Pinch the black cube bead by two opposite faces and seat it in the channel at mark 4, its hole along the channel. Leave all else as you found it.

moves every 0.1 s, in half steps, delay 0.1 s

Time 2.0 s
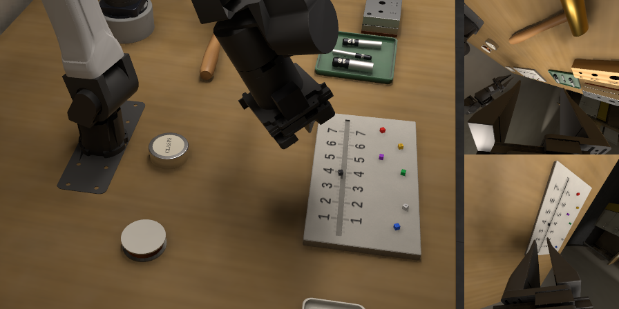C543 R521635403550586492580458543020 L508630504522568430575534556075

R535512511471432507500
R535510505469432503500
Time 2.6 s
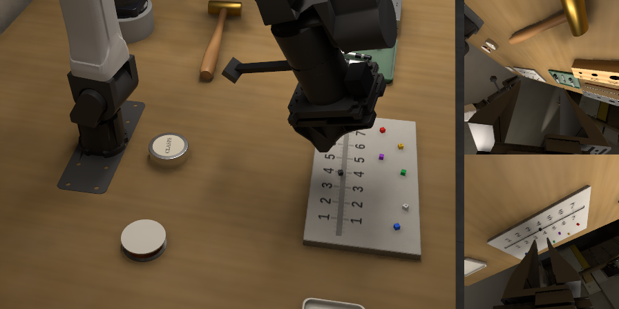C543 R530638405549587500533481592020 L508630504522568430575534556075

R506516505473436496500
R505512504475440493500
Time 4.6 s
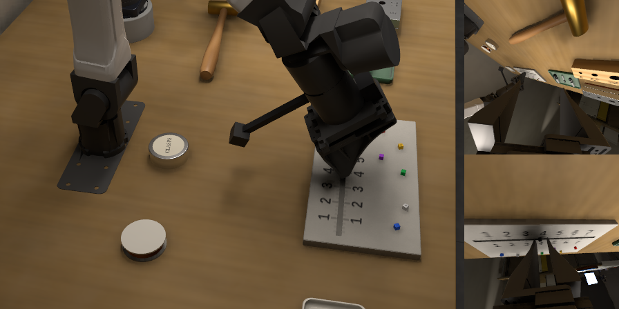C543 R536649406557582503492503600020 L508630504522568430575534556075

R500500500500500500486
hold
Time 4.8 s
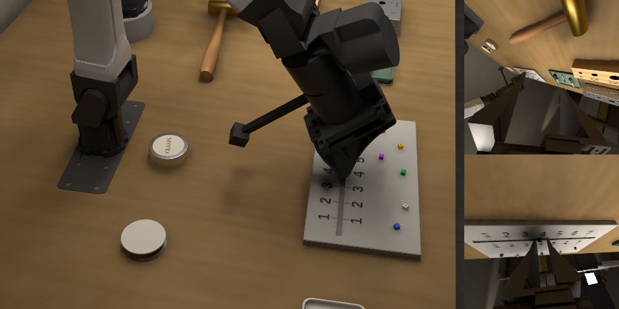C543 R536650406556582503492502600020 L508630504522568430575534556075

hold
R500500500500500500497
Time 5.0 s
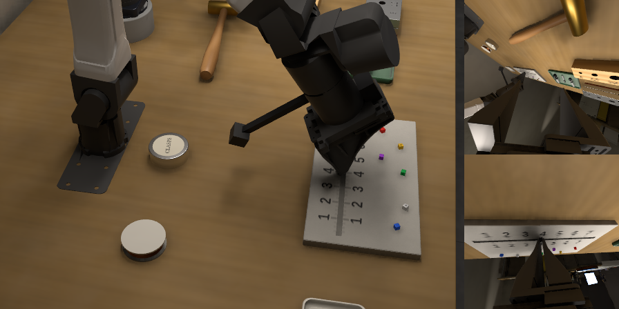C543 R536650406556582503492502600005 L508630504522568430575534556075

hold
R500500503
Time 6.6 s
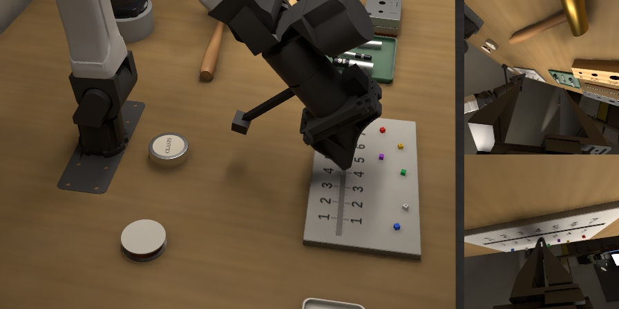C543 R537647406568572485521500598005 L508630504522568430575534556075

hold
R500506497
R499510494503502500500
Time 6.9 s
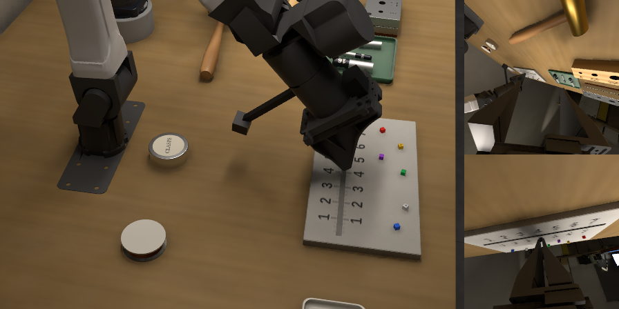C543 R537647406568572485521500598005 L508630504522568430575534556075

R498512496
R497510497
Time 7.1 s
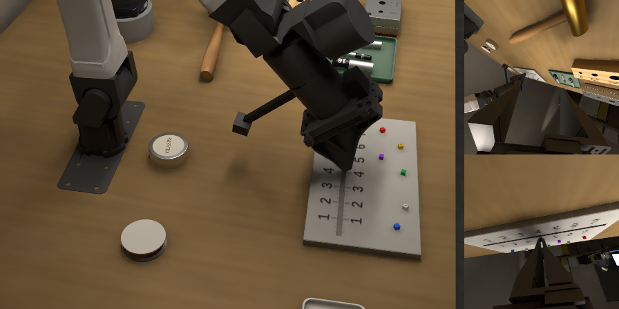C543 R537648406568572486522499598005 L508630504522568430575534556075

R493508499500500503500
R489508501501500506500
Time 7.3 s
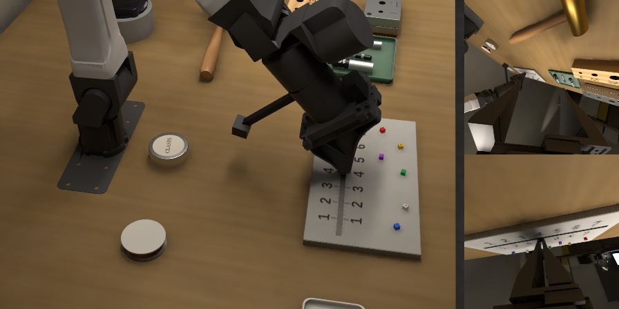C543 R537648405568572486522499598005 L508630504522568430575534556075

R487512503501500508500
R487514503501500514500
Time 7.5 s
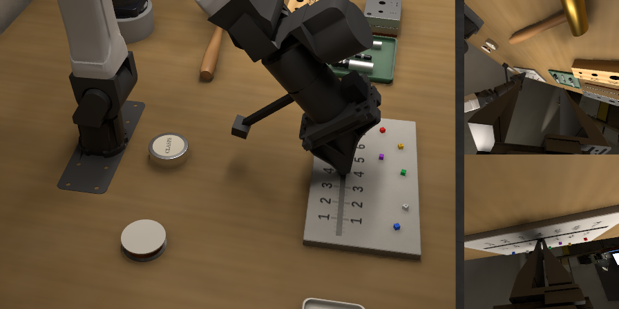C543 R537649405568572486522499598005 L508630504522568430575534556075

R487518503504500524500
R489518504505500532500
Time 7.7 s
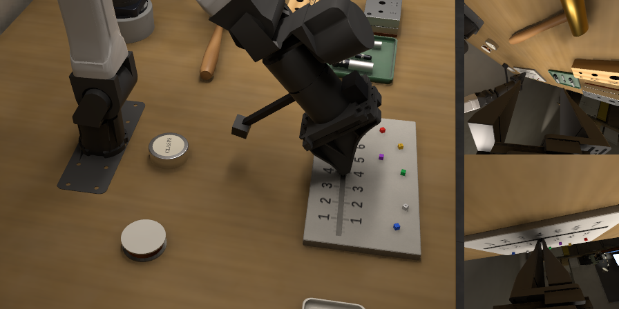C543 R537649406567573486522499598005 L508630504522568430575534556075

R488516505506500528500
hold
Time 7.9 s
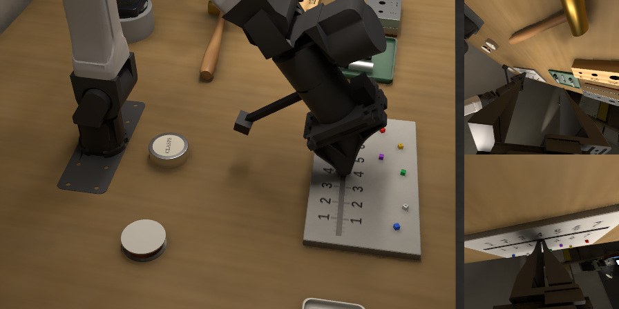C543 R537650406561579487522500598005 L508630504522568430575534556075

hold
R486510504501498508500
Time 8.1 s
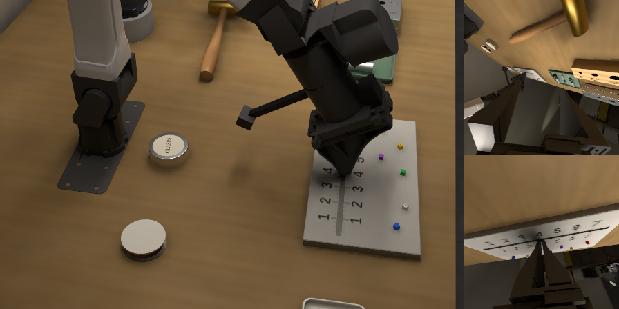C543 R537650406557581487522499598005 L508630504522568430575534556075

R486510504501498508511
hold
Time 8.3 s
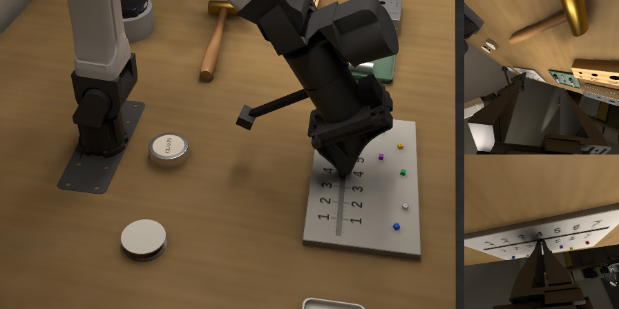C543 R537650406557581487522500598005 L508630504522568430575534556075

hold
hold
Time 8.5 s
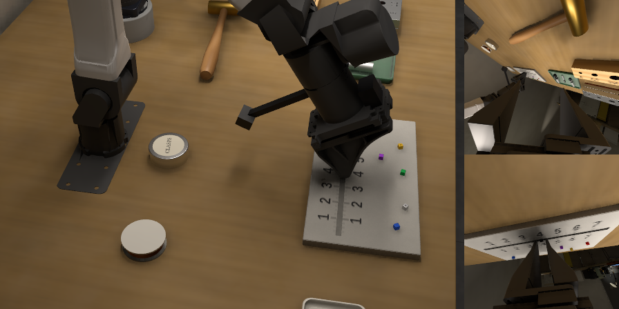C543 R537650406557581487521500598016 L508630504522568430575534556075

R489506504502500504500
R496486502502502501500
R500464500501502498500
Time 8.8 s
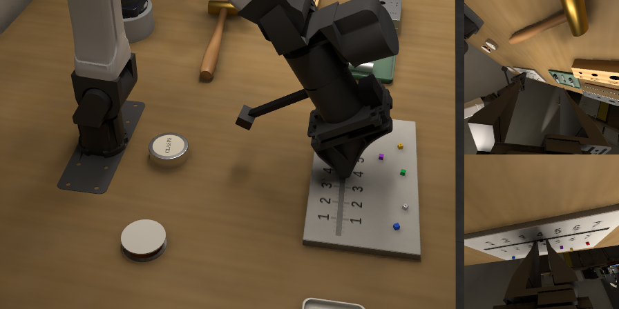C543 R537650405557581487522500598016 L508630504522568430575534556075

R497446500501500496500
R489438504
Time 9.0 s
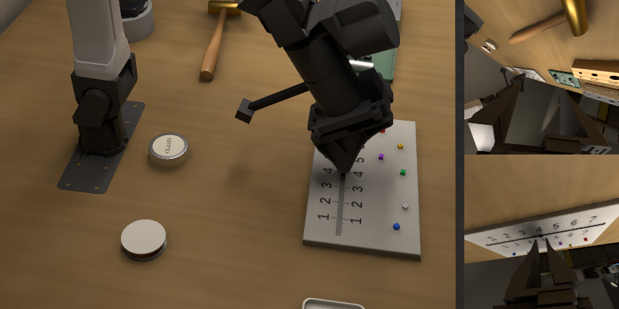C543 R537646405557581487523499597016 L508630504522568430575534556075

R472434508
R460430511
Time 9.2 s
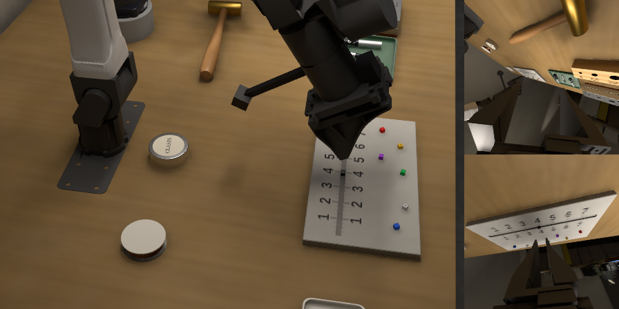C543 R536640406558581488522499598016 L508630504522568430575534556075

R454446512
R458468510499502502500
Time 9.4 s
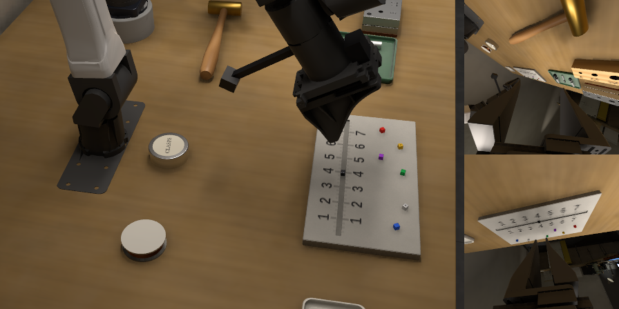C543 R531634407558581488522499598016 L508630504522568430575534556075

R472486506
hold
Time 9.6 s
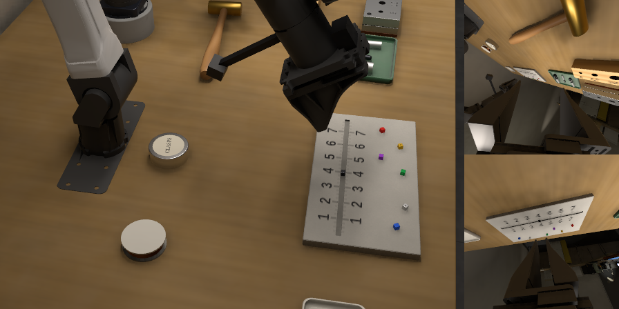C543 R528631408557581487522500597016 L508630504522568430575534556075

R496500502
hold
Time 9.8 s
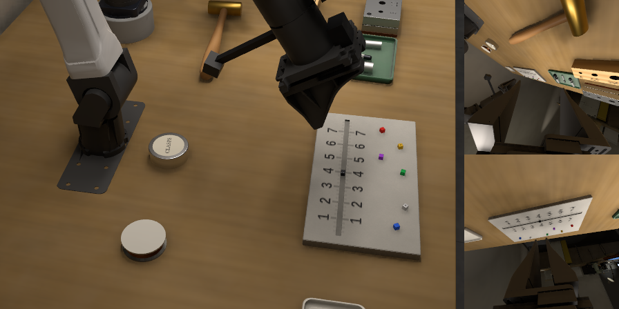C543 R527631408558581487522500597016 L508630504522568430575534556075

R496502502502500501500
hold
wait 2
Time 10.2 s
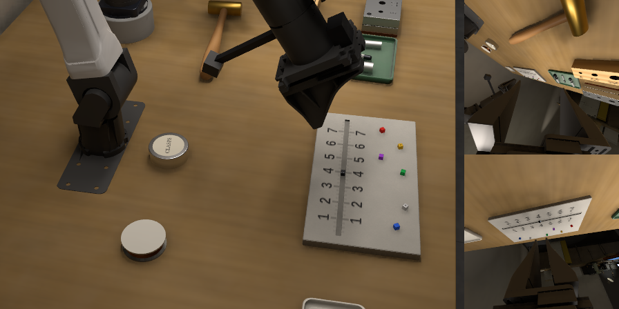C543 R527631408557581487522499597016 L508630504522568430575534556075

R499502502500500500500
hold
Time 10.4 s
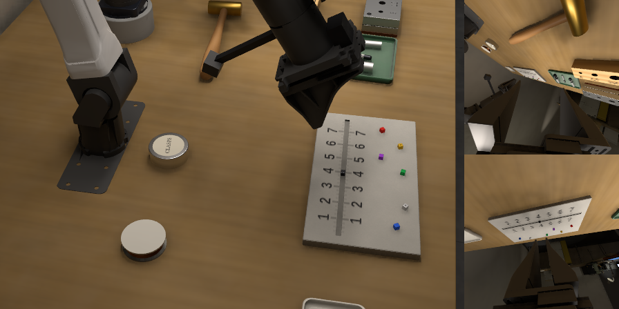C543 R527631408557581487522499597016 L508630504522568430575534556075

hold
R497500500
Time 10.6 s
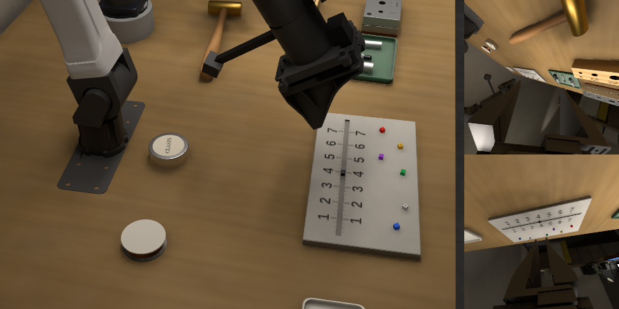C543 R527631409557581487522499598016 L508630504522568430575534556075

hold
hold
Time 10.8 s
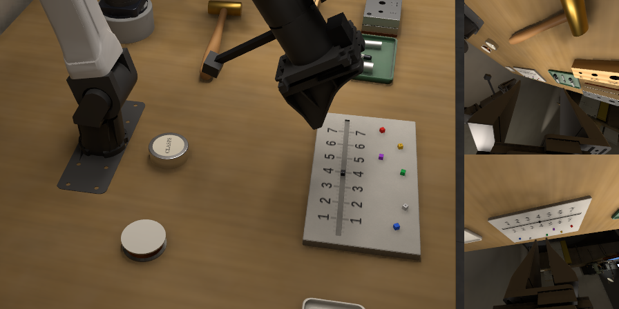C543 R527631408557581487522499597016 L508630504522568430575534556075

done
